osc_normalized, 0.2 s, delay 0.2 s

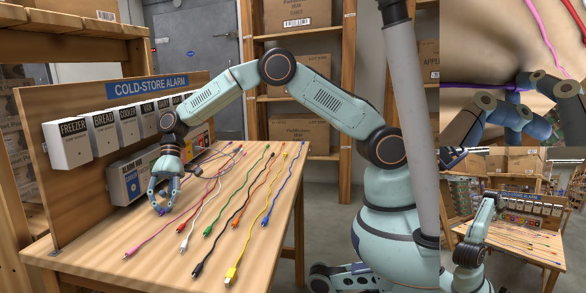R 539 289 10, -9 57 -82, -12 81 58, 21, tips 0 29 102, 12 6 145, -12 6 145. Base. Camera 103 909 371, 37 -89 -26, -93 -36 -8

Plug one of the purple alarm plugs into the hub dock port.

[0.000, 0.000, 0.000, 0.000, 0.000, 0.000, 0.69, 0.000, 0.000, 0.000, -0.017, 0.015, -0.021, 0.018, 0.014, -0.022, 0.000, 0.000, 0.000]
